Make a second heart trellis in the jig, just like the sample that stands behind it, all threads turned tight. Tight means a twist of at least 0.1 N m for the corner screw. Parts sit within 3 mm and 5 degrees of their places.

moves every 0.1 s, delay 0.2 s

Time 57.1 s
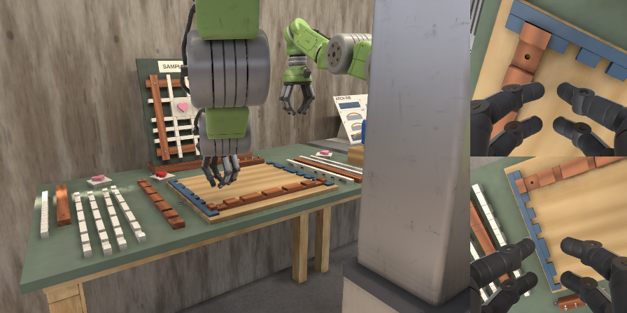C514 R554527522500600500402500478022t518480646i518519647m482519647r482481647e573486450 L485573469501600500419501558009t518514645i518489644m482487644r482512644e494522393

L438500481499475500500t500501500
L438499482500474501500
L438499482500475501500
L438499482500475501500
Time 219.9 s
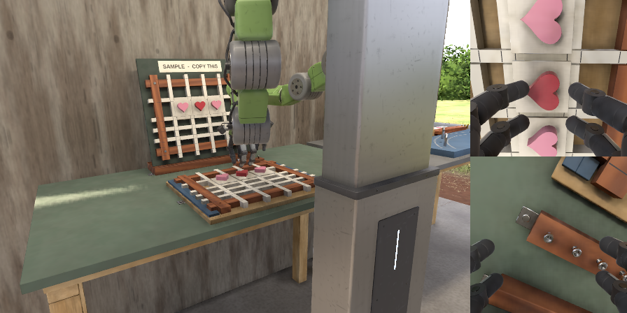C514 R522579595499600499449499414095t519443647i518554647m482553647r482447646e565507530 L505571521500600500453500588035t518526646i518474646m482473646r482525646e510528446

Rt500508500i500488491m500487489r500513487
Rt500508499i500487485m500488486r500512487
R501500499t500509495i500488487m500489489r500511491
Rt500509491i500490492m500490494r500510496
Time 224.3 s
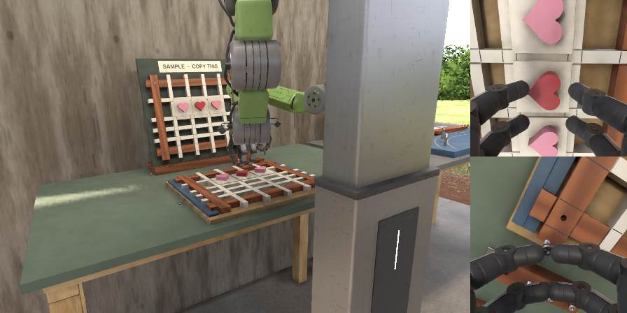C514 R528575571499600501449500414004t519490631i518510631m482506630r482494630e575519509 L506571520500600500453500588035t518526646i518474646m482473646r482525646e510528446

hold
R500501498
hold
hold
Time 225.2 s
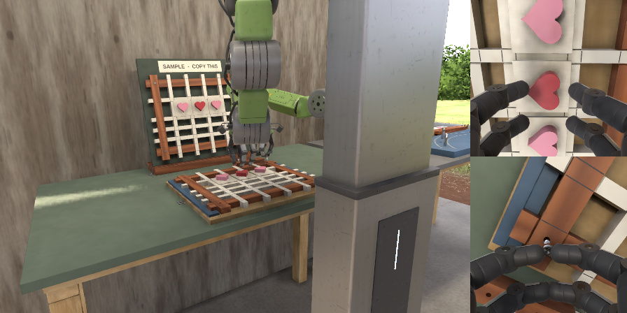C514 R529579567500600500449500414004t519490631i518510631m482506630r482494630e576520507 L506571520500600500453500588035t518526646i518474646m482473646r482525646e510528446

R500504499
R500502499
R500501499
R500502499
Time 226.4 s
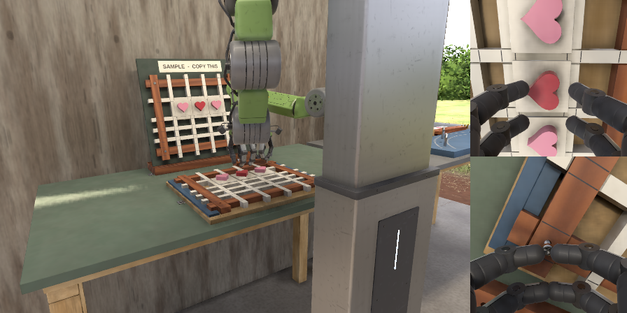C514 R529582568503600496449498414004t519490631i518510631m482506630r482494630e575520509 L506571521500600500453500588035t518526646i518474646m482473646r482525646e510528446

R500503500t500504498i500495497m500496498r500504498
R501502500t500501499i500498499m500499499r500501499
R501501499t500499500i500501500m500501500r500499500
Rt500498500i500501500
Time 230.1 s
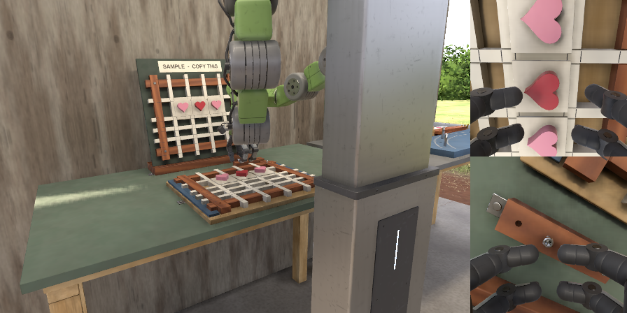C514 R515580590500600500449500414014t519485631i518515630m482515630r482485630e561507529 L506571521500600500453500588048t518537638i518473631m482474631r482526631e510528446

Lt500494498i500505500m500505500r500495500
Lt500495499i500504500m500504500r500496500
Lt500495500i500502500
Lt500493500
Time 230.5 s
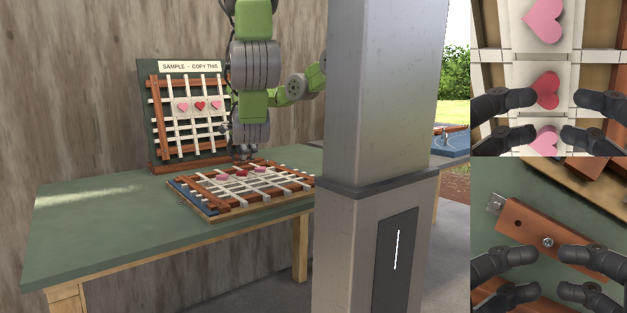C514 R515580590500600500449500414014t519485631i518515630m482515630r482485630e561507528 L506571521500600500453500588027t518526631i518483631m482482631r482518631e510528446

Lt500494500r500499500
Lt500494500
R501502499 Lt500499499i500501499m500501499r500499499
R501507499 Lt500498499i500505498m500505498r500495498
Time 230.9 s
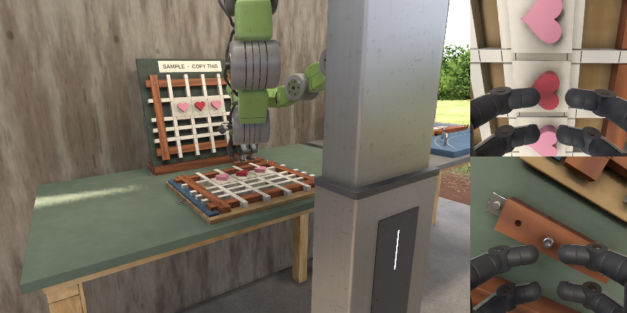C514 R515580590500600500449500414014t519485631i518515630m482515630r482485630e561507528 L506571521500600500453500588018t519519631i518485631m482485631r482515631e510528446

R501509499 Lt500499500i500501500m500501500r500499500
R500508499 Lt500497500i500503499m500503499r500497499
R500506499 Lt500498501i500497501m500497501r500503501
R501504499500500500500
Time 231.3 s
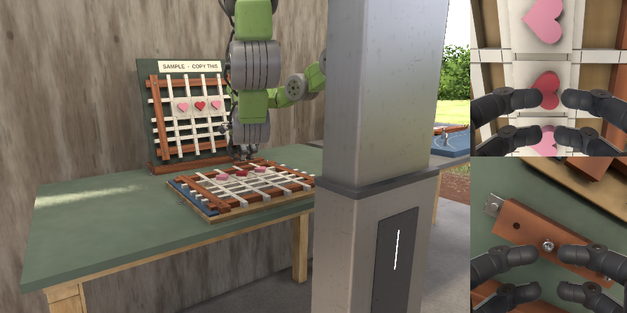C514 R515583590500600500449500414014t519485631i518515630m482515630r482485630e561508529 L506571521500600500453500588013t518516630i518488630m482488630r482512630e510528446

R501503498t500506500i500495500m500495500r500505500
hold
R500500499
Rt500504500i500495500m500495500r500505500
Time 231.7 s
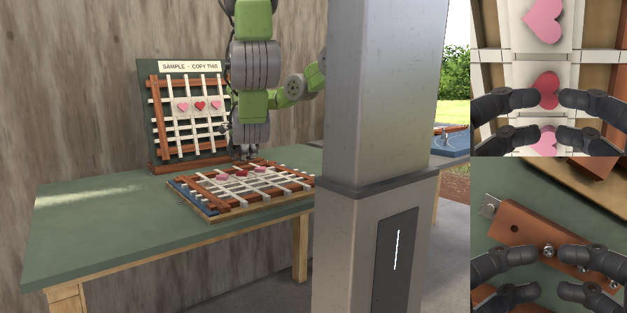C514 R515585590500600500449500414013t519486631i518515630m482514630r482486630e561508529 L506571521500600500453500588013t519515631i518485630m482485630r482514630e510528446

Rt500498499i500501500m500495500r500505500
Rm500495500
Rt500501499i500498499m500499500r500500499
Rt500504498i500494497m500497497r500503497
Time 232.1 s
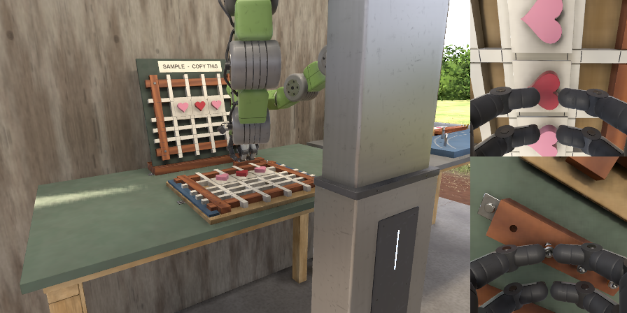C514 R515585590500600500449500414006t519490631i518512631m482508631r482492630e560507529 L506571520500600500453500588014t519515631i518485630m482485630r482515630e510528446

Rt500506498i500492496m500495496r500505496
Rt500504498i500494497m500497497r500504497 L495499501
R501498498m500497498r500504498 L484497504500501500500
R501496499t500504498i500493497m500496498r500504498 L472495508500503500500
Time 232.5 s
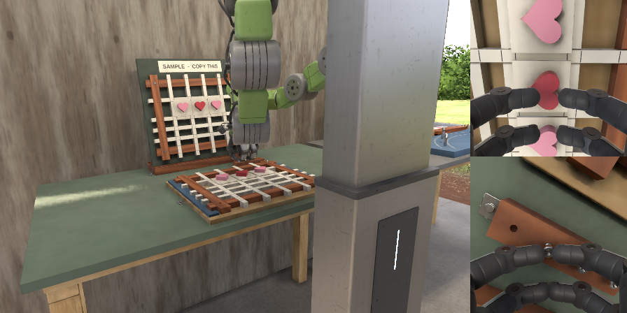C514 R515585590500600500449500414005t519490630i518511630m482506629r482494629e560507529 L506571521500600500453500588014t519515631i518485630m482485630r482515630e510528446

R500494499t500504498 L462493511500505500500
R500489499 L452491510500506500500
R501482499 L442490505500507501500
R501476499 L437489495501508501500
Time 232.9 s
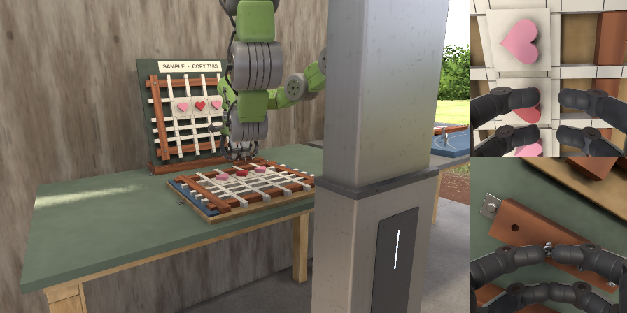C514 R515584590500600500449500414004t519490631i518511630m482506629r482494629e561508529 L495569524500600500456501590014t519515631i518485630m482485630r482515630e508526450

R500475498 L437490483501509501500
R501481498 L439491473500509501500
L442492467500509501500
R501497499 L448492467500508501500
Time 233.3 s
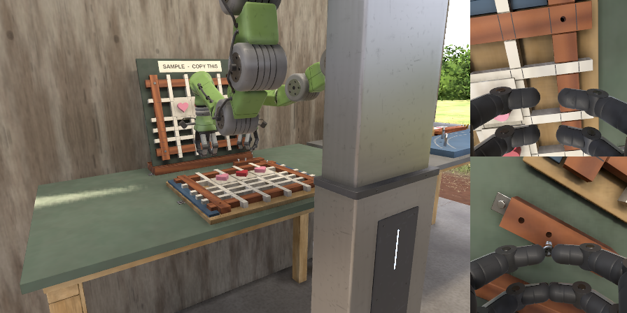C514 R514575590499600500449500414004t519490631i518511630m482506629r482494629e562507528 L467565522501600500468500595014t519515631i518485630m482485630r482515630e499522454

L455494469499506501500
L464495475499504501500
R501500499 L473496480500503501500
L483496487
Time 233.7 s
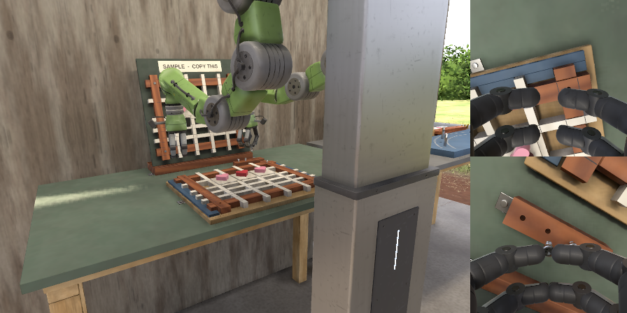C514 R515573590500600500449500414004t519490631i518511630m482506629r482494629e561506528 L447563509501600500478500597014t519515631i518485630m482485630r482515630e494519452

L493498493
hold
hold
hold
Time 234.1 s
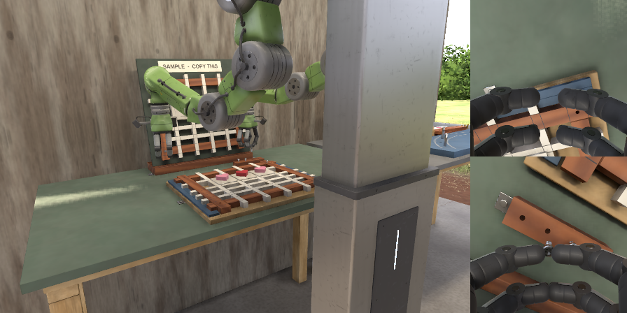C514 R514573590500600500449500414004t519490631i518511630m482506629r482494629e561506528 L440562505501600500480500598014t519515631i518485630m482485630r482515630e492519451

hold
B500499500
B498493500
B496480500
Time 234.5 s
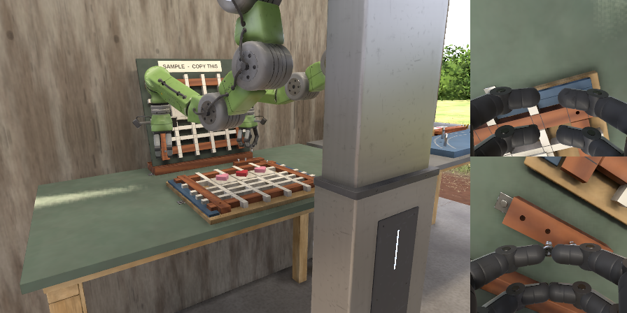C514 R515573590500600500449500414004t519490631i518511630m482506629r482494629e561506528 L440562505500600500479500598014t519515631i518485630m482485630r482515630e493519451

B493466500
B490454500
B488446499
B487442499
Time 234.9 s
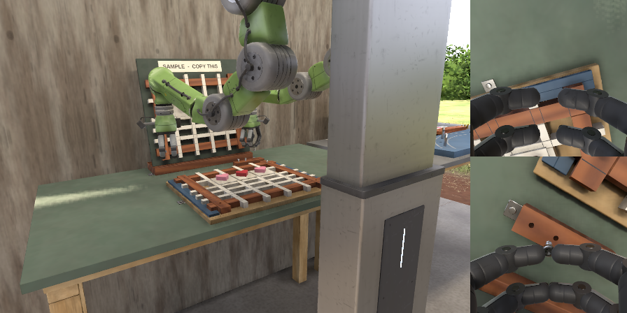C514 R522573592501600500449501414004t519490631i518511630m482506629r482494629e574507532 L448562507501600500479500598014t519515631i518485630m482485630r482515630e505519455

B487442500
B488448500
B490456500
B493468500
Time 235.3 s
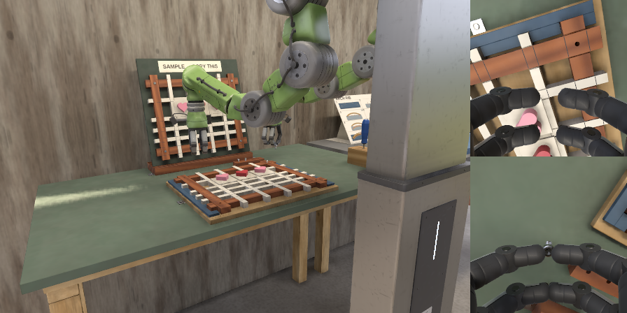C514 R545573599499600500449500414004t519490631i518511630m482506629r482494629e591507537 L471561514500600500480500598014t519515631i518485630m482485630r482515630e522519460

B496482500
hold
hold
hold
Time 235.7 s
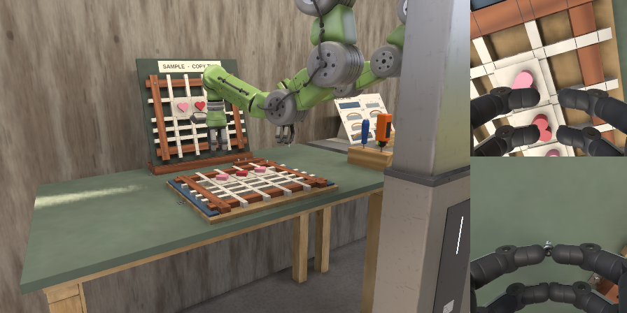C514 R559573603499600500449500414004t519490631i518511630m482506629r482494629e605506541 L485561518500600500480500598014t519515631i518485630m482485630r482515630e536519464

hold
hold
hold
hold
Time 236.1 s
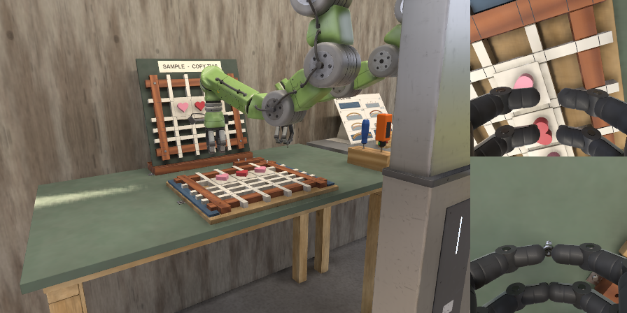C514 R557573603500600500449500414004t519490631i518511630m482506629r482494629e605506541 L483562518500600500480500598014t519515631i518485630m482485630r482515630e536519464

hold
hold
hold
R501499488500501500500
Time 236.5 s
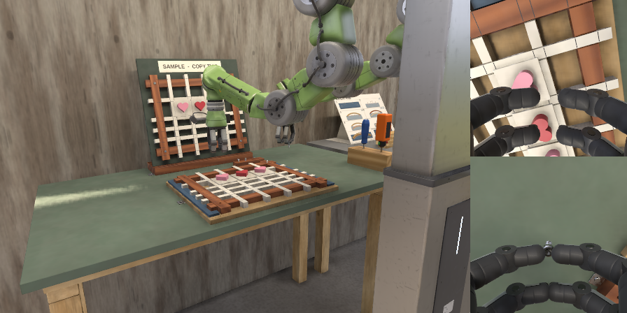C514 R558573603500600500449500414004t519490631i518511630m482506629r482494629e605506541 L484562518500600500480500598014t519515631i518485630m482485630r482515630e536519464

R503499475500503500500
R505499462500504500500
R506499453500506500500
R506500444500508500500t500505497i500494498
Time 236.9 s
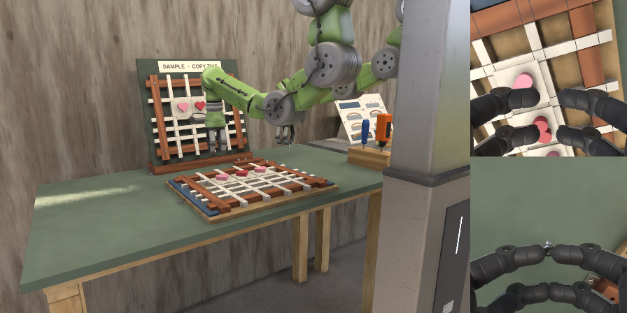C514 R558573599500600500447500415004t519490631i518511630m482506629r482494629e606509537 L483562518500600500480500598014t519515631i518485630m482485630r482515630e536519464

R506501437500510500500
R506501433499511499500
R506501431499512499500
R506501431499512500500
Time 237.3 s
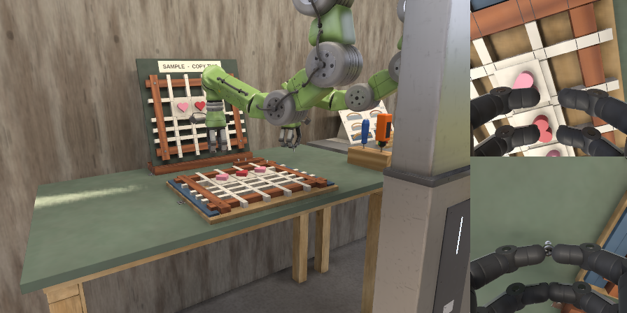C514 R561573573499600501437501422004t519491630i518511631m482506629r482494629e617520516 L484562518500600500480500598014t519515631i518485630m482485630r482515630e536519464

R506501432499512500500
R506501432498512500500i500493495
R506501431498512500500
R507502432499512499500
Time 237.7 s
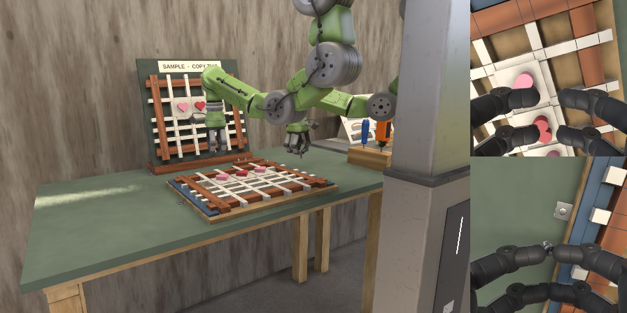C514 R563574546499600501425501434004t519491630i518511632m482506629r482494629e628525501 L484562518500600500480500598014t519515631i518485630m482485630r482515630e536519464

R507503434499510499500
R506504441499508500500
R505505450499506500500
R504509465499504500500
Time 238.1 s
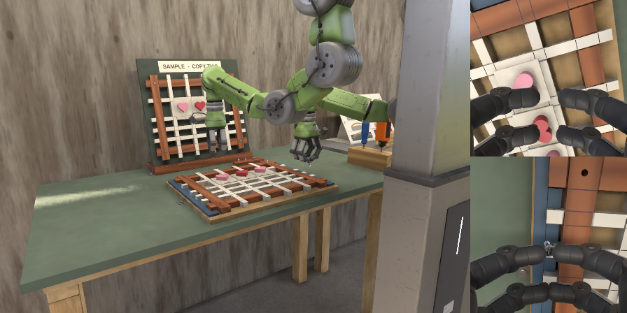C514 R565574522500600501416501445004t519491630i518511631m482506629r482494629e636527495 L484562518500600500480500598014t519515631i518485630m482485630r482515630e536519464

R502512480498503500500
R501509491
hold
hold
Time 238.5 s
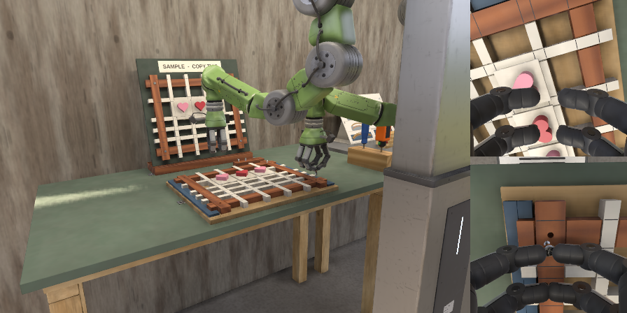C514 R566578506500600500413500451004t519491630i518511631m482506629r482494629e641529494 L484562518500600500480500598014t519515631i518485630m482485630r482515630e536519465

R501500499
R501500499499500501500
R501501500495500502500
R501503501491500502500
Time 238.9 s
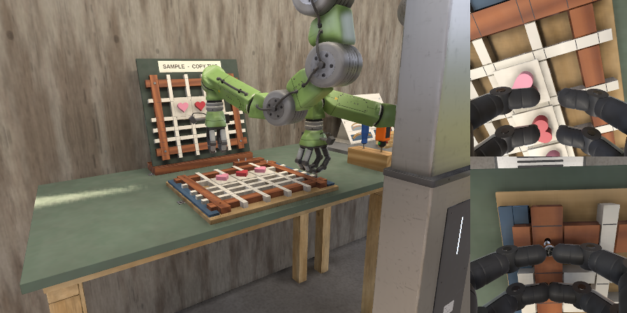C514 R566579506500600499413500451004t519491630i518511631m482506629r482494629e641529494 L484562518500600500480500598014t519515631i518485630m482485630r482515630e536519464

R501504502491500502500
R501504501493500502500
R501503500
R500503500
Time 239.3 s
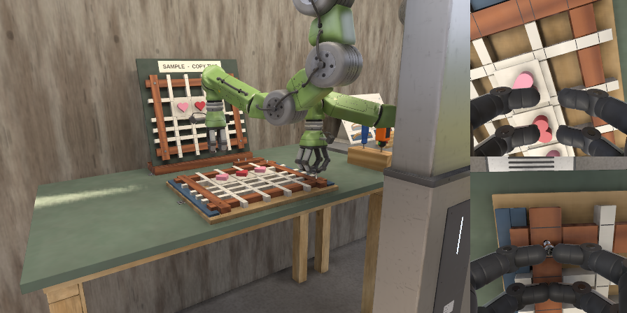C514 R566580506497599488413492452004t519491630i518511631m482506629r482494629e641530493 L484562518500600500480500598014t519515631i518485630m482485630r482515630e536519464

R500502500
R500502500
R501502500
R501502500t500503498i500492495
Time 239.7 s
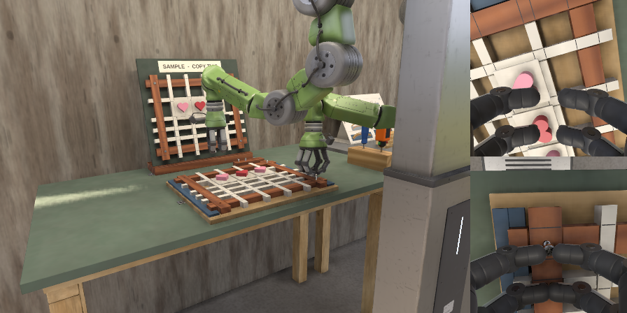C514 R566581507497599487413491452004t519491630i518511631m482506629r482494629e641530493 L484562518500600500480500598014t519515631i518485630m482485630r482515630e536519464

hold
hold
hold
R501502500
